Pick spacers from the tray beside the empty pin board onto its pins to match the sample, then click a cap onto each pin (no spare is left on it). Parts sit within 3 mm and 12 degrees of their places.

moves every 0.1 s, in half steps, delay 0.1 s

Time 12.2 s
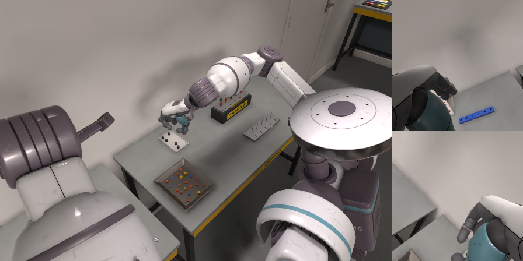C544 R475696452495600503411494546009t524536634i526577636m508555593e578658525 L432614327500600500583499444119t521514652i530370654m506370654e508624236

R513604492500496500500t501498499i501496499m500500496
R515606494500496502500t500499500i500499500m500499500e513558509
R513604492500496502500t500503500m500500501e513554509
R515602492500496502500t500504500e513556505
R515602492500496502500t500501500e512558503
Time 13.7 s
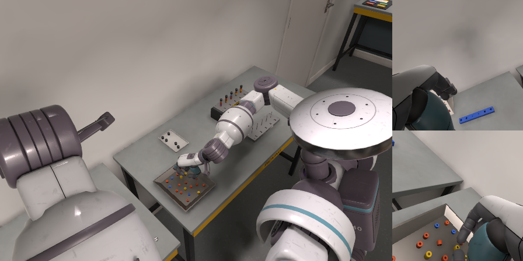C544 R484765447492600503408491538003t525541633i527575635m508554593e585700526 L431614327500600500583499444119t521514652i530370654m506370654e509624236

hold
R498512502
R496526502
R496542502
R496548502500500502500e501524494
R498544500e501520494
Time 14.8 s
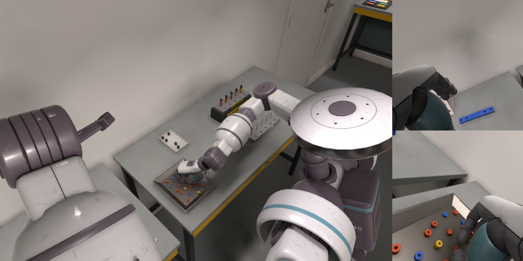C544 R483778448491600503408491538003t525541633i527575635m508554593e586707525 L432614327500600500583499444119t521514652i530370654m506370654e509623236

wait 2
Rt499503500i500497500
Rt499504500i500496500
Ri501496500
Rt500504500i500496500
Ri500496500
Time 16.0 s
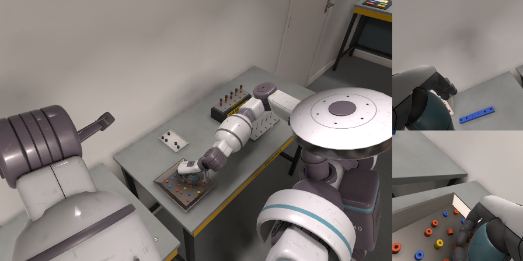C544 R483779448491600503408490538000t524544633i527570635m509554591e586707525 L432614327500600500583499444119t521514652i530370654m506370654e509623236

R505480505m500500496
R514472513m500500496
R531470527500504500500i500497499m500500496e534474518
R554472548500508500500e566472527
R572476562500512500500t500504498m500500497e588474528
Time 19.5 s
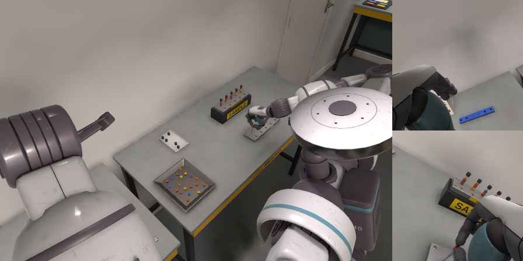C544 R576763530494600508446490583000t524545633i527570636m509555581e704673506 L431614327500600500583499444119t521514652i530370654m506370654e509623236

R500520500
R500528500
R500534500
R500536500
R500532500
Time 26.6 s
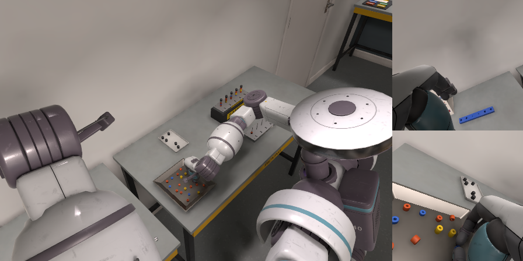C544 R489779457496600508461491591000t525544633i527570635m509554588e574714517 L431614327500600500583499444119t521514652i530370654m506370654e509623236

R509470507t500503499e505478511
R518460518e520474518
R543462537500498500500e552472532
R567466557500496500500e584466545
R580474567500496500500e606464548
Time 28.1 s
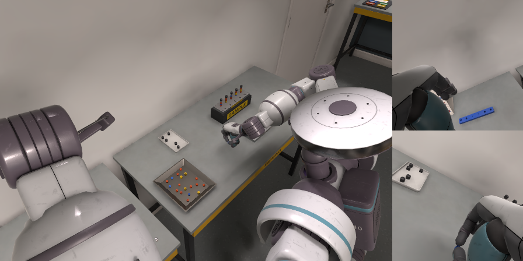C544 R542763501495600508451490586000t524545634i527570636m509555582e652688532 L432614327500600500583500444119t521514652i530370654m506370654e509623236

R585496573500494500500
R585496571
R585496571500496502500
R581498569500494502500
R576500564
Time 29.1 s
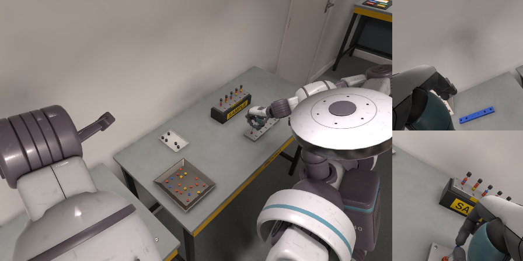C544 R576763530494599508445490583000t524545634i527570636m509555581e704673506 L432614327500600500583500444119t521514652i530370654m506370654e509624236

Rm500499503
hold
R502504500m500500502
R502512500
R500516500
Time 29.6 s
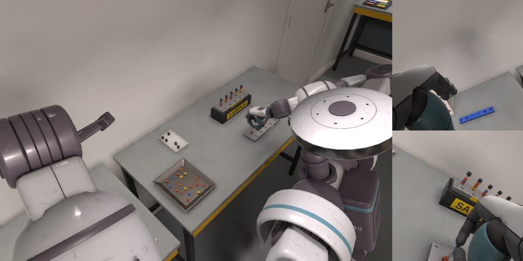C544 R576764530494599508446490583000t524545634i527570636m509555584e704673506 L432614327500600500583499444119t521514652i530370654m506370654e509623236

R500518500
R500524500
R500532500
R500534500
R500530500
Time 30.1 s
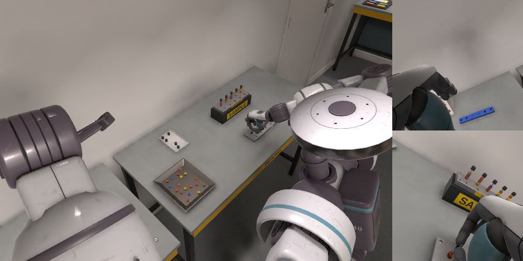C544 R576770530494599508445490583000t524545634i527570636m509555585e702674508 L432614327500600500583499444119t521514652i530370654m506370654e509623236

R500518500
R500506500
hold
hold
hold
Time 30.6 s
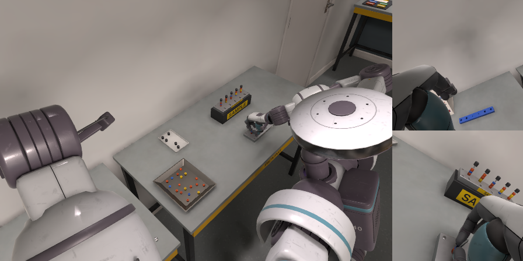C544 R576773530494599508446490583000t524545634i527570636m509555585e700675509 L432614327500600500583499444119t521514652i530370654m506370654e509623236

Rt500501499i500499499
Rt500499500i500499500
Ri500501500
Rt500499500
Rt500498500i500504500m500500501
Rt500496500i499505500m500500504
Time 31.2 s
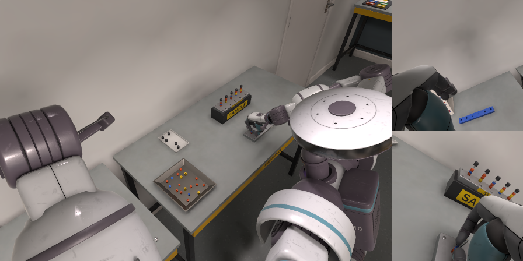C544 R576773530494599508446490583000t524544634i527571636m509555585e700675509 L432614327500600500583499444119t521514652i530370654m506370654e509623236

Rt500498500m500499506
Ri499502499m500500506
Ri500500499m500500503
Rm500500502
hold
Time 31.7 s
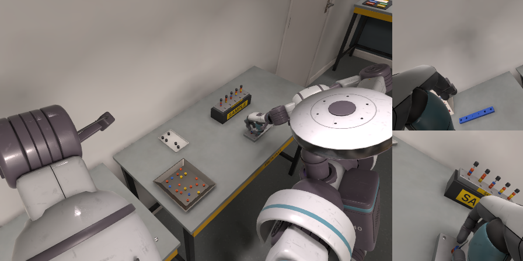C544 R576773530494599508446490583003t524541634i526576636m509554591e700675509 L432614327500600500583499444119t521514652i530370654m506370654e509623236

hold
R500492500m500500501
R500476500
R500462498
R500456496
R486460487
R463474474500498500500
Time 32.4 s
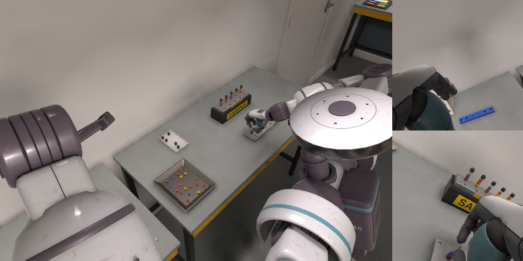C544 R576768530494599508445490583003t524541634i526576635m509554593e702673507 L432614327500600500583499444119t521514652i530370654m506370654e509623236

R439488457
R423496445500496500500
R414500440500496500500
R412504436500496498500
R414504436500494498500
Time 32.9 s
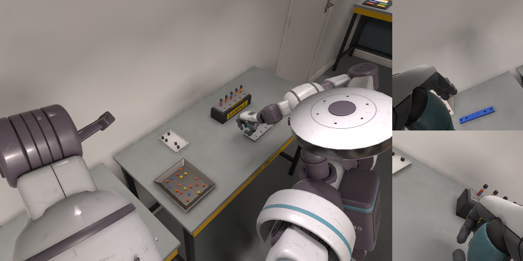C544 R562762520493599508444490582003t524541634i526576635m509554593e687678518 L432614327500600499583499444119t521514652i530370654m506370654e509623236

R414506436500494500500e381530550
R414508436500496500500e375526547
R412508438500496500500
R414510436500494500500
R414510436500494500500
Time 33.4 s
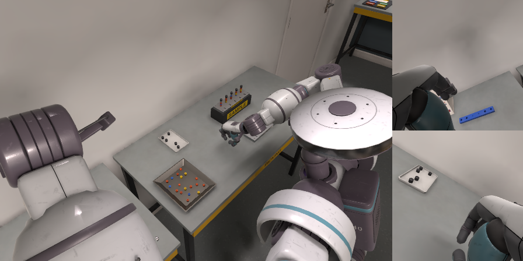C544 R538764502494600508440490580003t524541634i526576635m509554593e655687531 L432614327500600499583499444119t521514652i530370654m506370654e509623236

R414510436500496500500e366528512
R414510436500496500500e370524505
R414512436500494500500e375526497
R414514436500494500500e380528490
R414512436500494502500e383526482
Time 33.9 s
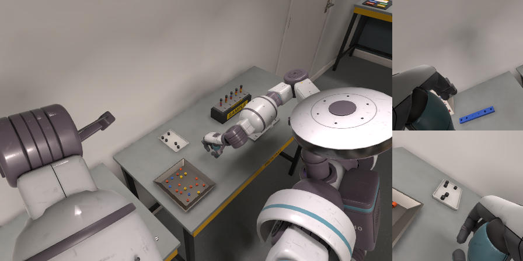C544 R515767485494600507437490577003t524541634i526576635m509554593e620696534 L432613327500600499583499444119t521514652i530370654m506370654e509623236

R414512438500494502500e389524477
R416514439e394526472
R421516441500496500500e400524467
R434514449e420518471
R456514465e447516478
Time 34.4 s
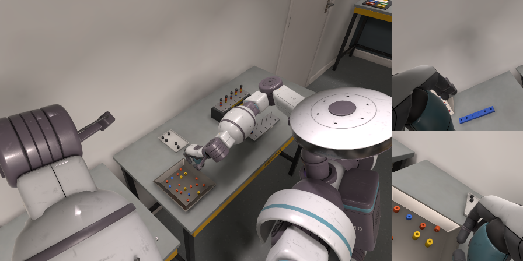C544 R490771466493600507433490574003t524541634i526576635m509554593e589702527 L432614327500600499583499444119t521514652i530370654m506370654e509623236

R476508481e472510487
hold
hold
hold
hold
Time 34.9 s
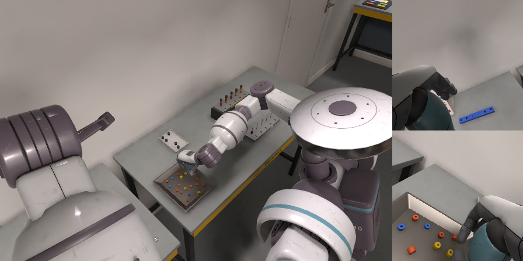C544 R483773461493600507433490573003t524541634i526576635m509554593e581704524 L432614327500600500583499444119t521514652i530370654m506370654e509623236

R496512496
R493524495
R496526496
R498520498
R500512498
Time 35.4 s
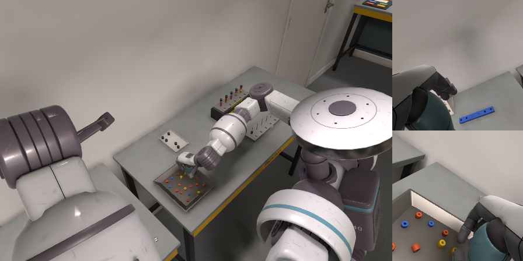C544 R482776460493600507433490573003t524541634i526576635m509554593e581707523 L431614327500600500583499444119t521514652i530370654m506370654e509623236

hold
R500500500
hold
Rt500502500i500498500
Rt500505500i500495500
hold
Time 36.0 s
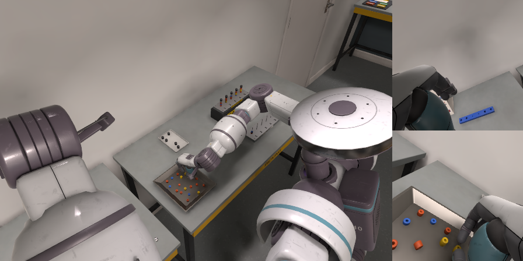C544 R482778460493600507433490573001t524542634i527575635m509554593e581708522 L431614327500600500583499444119t521514652i530370654m506370654e509623236

Rt500504500i500495500
Rt500499500i500499500
Rt501501498i501498498m500500499
Rt501502498i501497498m500499496
R500494500
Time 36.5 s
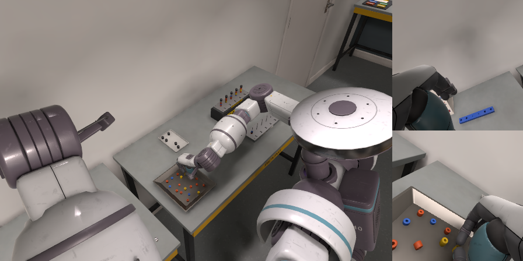C544 R482778460493600507433490573000t524545633i527571635m509554592e581708522 L432614327500600500583499444119t521514652i530370654m506370654e509623236

R500484502m500500496
R507474505i500498499m500500496e505480507
R518470514e518476514
R540472532500502500500m500501497e545476525
R562474547m500501499e574476532
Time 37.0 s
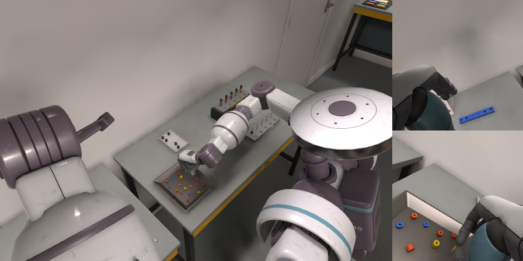C544 R485772462493599507433490573000t524545633i527571635m509553586e583705524 L431614327500600500583499444119t521514652i530370654m506370654e509623236

R577476557500502500500e597474535
R582478563500504500500e604474532
R584482565500506498500e610474527
R582482563e613472521
R580484563500504500500e618470514
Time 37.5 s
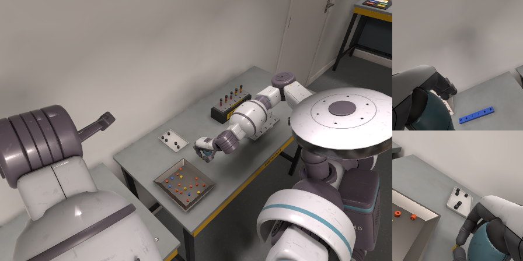C544 R504767477493599507435490575000t524545633i527571635m509554585e608698532 L432614327500600500583500444119t521514652i530370654m506370654e509624236

R584488563500504500500t500503499i500497499m500500499e622472508
R584486565500504500500m500500498e627468501
R584488565500504498500m500501497
R582488565500506498500
R584490563t501504498
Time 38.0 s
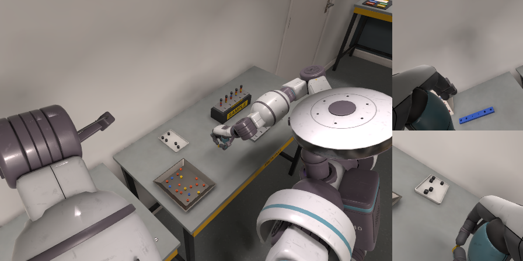C544 R528763496493599508438490578000t524545633i527571636m509555583e642690534 L432613327500600500583500444119t521514652i530370654m506370654e509624236

R582488565500504500500m500500499
R584490565500504500500i501496498m500500499
R584492565500504500500
R584492565500506500500
R584492565
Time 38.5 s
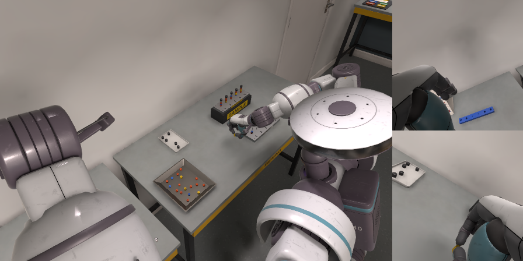C544 R549761512494599508441490580000t524545633i527571636m509555581e675682524 L432614327500600500583500444119t521514652i530370654m506370654e509624236

R582494565500504500500
R582496565500504500500e593474439
R584498563500504500500e587480433
R580500561500504500500
R573506556500504500500
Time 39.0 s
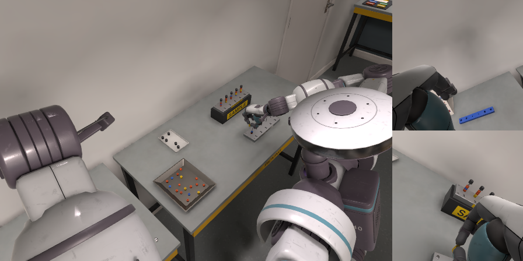C544 R571759529494599508444490582000t524545633i527571636m509555581e702674508 L432614327500600500583500444119t521514652i530370654m506370654e509623236

R553506542
R533512526
R516508512
R502504504t500502499i500497498
Ri500498499m500499502
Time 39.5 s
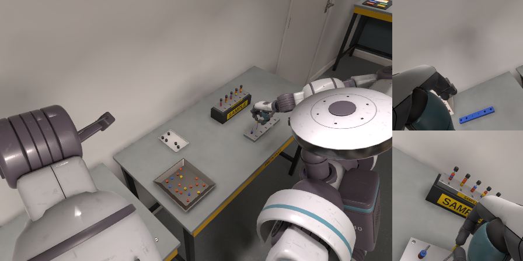C544 R584761539494599508445490583000t524545633i527571636m509555581e711670499 L432614327500600500583500444119t521514652i530370654m506370654e509624236

R500500500
Rm500499503
R502506500m500500502
R502512500
R500512500
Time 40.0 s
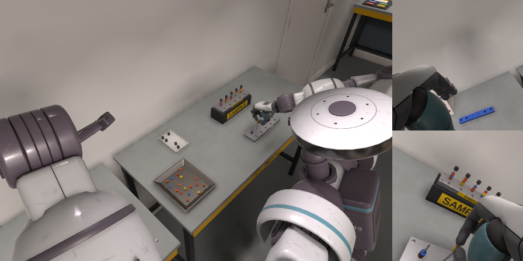C544 R584762539494599508445490583000t524545633i527571636m509554584e711670499 L432614327500600500583499444119t521514652i530370654m506370654e509623236

R500514500
R500520500
R500528500
R500532500
R500536502
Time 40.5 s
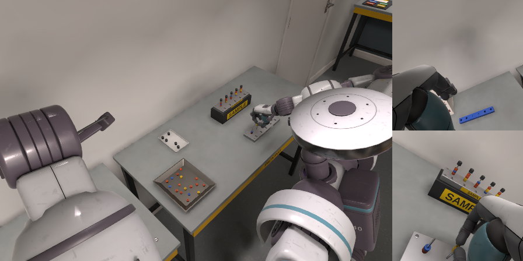C544 R584768539494599508445490583000t524545633i527571636m509555585e709671501 L432614327500600500583499444119t521514652i530370654m506370654e509623236

R500534500e493512509
R500528500
R498516500
hold
hold
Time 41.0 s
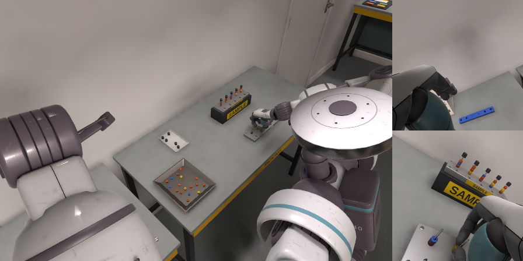C544 R584774539494599508445490583000t524545633i527570635m509555585e707673503 L432614327500600500583499444119t521514652i530370654m506370654e509623236

hold
Rt500501500i500499500
Rt500499500i500501500
hold
Rt500498500i500502500
Rt500497500i499504500m500500502
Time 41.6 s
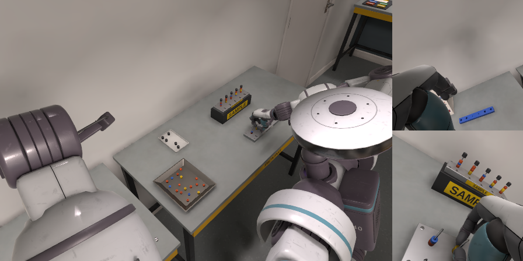C544 R584774539494599508445490583000t524544633i527571635m509555585e707673503 L432614327500600500583499444119t521514652i530370654m506370654e509623236

Rm500500505
Rm500500506
Ri500501500m500500505
hold
R500498500m500500502
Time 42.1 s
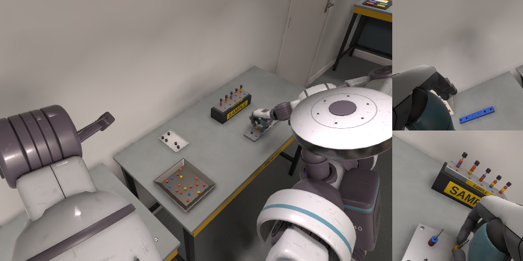C544 R584774539494599508445490583003t524541633i527575636m509554591e707673503 L432614327500600500583499444119t521514652i530370654m506370654e509623236

R500484500
R500468500
R500456500
R498450496
R480456486500498500500
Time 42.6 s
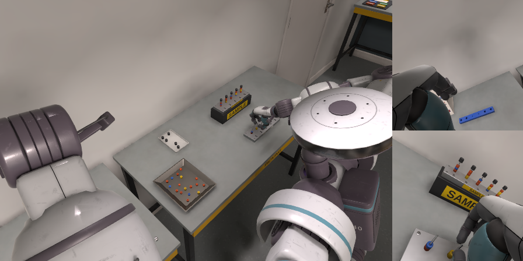C544 R584770539494599508445490583003t524541633i527575636m509554592e709672501 L431614327500600500583499444119t521514652i530370654m506370654e509623236

R461468472500494500500
R437482457500488500500
R417490447500480500500
R411498442500478498500
R410500440500478500500
